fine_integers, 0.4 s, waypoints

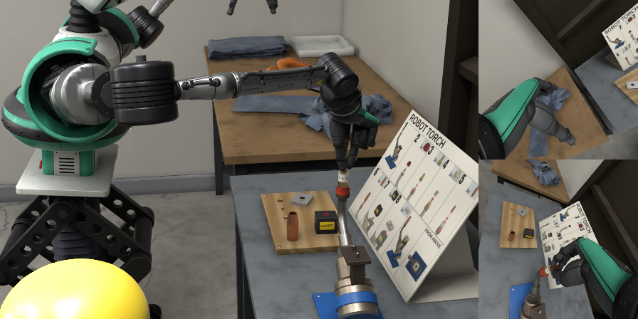R 537 -275 286, -2 -1 -100, 57 82 -2, 0, tips 14 38 124, 25 54 126, 6 53 125, -10 41 58, -21 41 52. L 433 401 464, 0 0 -100, -100 0 0, 96, tips 15 12 123, 21 -106 124, 4 -106 125, -13 -107 122, -28 -104 102. Base. Camera 243 -1446 777, 7 92 -38, 100 -9 -2
53733,-27472,28562,-9381,-29798,262,15,1447,3830,12381,2453,5419,12551,634,5270,12466,-966,4121,5768,-2147,4138,5193,43280,40052,46399,22197,-22210,56,9600,1505,1205,12307,2108,-10569,12422,400,-10623,12529,-1252,-10690,12155,-2812,-10439,10221,0,0,0

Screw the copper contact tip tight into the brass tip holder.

53760,-27353,28540,-19389,-24536,111,0,1700,4611,12177,2304,5040,12426,618,5039,12361,-973,4131,5758,-2116,4160,5170,43310,40046,46308,22210,-22209,3,9600,1505,1205,12307,2108,-10569,12422,400,-10622,12529,-1252,-10689,12154,-2812,-10439,10221,-23,-16,3
